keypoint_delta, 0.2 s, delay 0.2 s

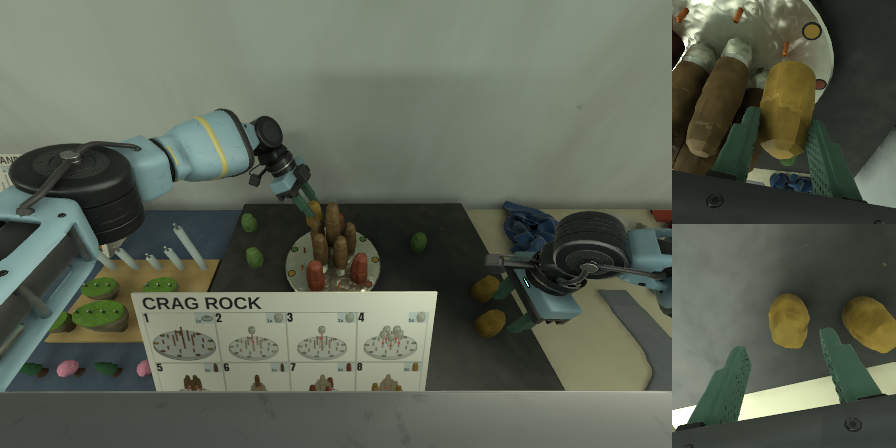R 341 462 209, 0 100 1, 3 -1 100, 56. L -63 424 472, 48 87 -13, 24 1 97, 37. Base. Head 0 46. Camera 567, 0 72 70, 100 0 0

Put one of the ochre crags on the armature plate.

R500500500500500500500501500 L500530498497500493502501512 B500500500
